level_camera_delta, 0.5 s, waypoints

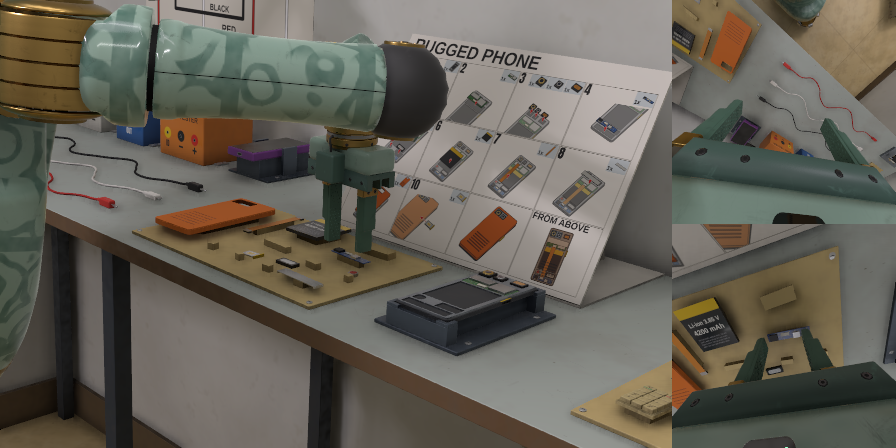R 31 395 1275, 0 100 0, 66 0 -75, 48. L -306 122 1540, 1 100 0, -93 1 37, 110. Camera 429, 1 29 96, 100 -4 0

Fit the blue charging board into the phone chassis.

R500512500500500500500 L501500500
